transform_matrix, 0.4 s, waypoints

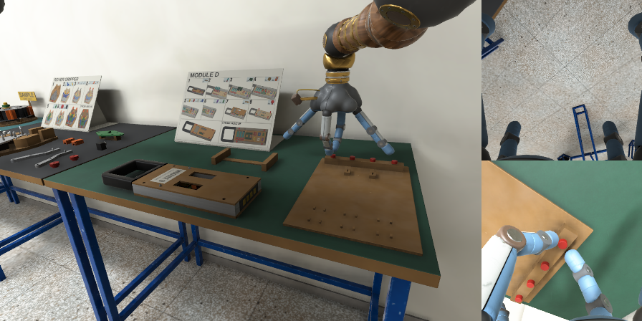R 752 -379 48, 0 1 -100, 98 -22 -1, 19, tips 0 -19 179, 146 0 158, 0 19 179, -145 0 159. L 249 868 216, 0 0 -100, 0 -100 0, 195, tips 0 110 179, 110 0 179, 0 -110 179, -110 0 179. Base. Camera -25 -467 306, 84 41 -35, 42 -91 -6
right matrix: 0.222 0.975 -0.004 0.752 0.975 -0.222 0.009 -0.379 0.008 -0.005 -1.000 0.048; gripper: 0.019; thumb: 0.000 -0.019 0.179; index: 0.146 0.000 0.158; middle: 0.000 0.019 0.179; ring: -0.145 0.000 0.159
left matrix: 1.000 0.000 -0.002 0.249 0.000 -1.000 0.000 0.868 -0.002 0.000 -1.000 0.216; gripper: 0.195; thumb: 0.000 0.110 0.179; index: 0.110 0.000 0.179; middle: 0.000 -0.110 0.179; ring: -0.110 0.000 0.179
base: 0.000 0.000 0.000

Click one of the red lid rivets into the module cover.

right matrix: 0.235 0.972 0.002 0.756 0.972 -0.235 0.002 -0.383 0.002 0.001 -1.000 0.047; thumb: 0.000 -0.020 0.179; ring: -0.146 0.000 0.158
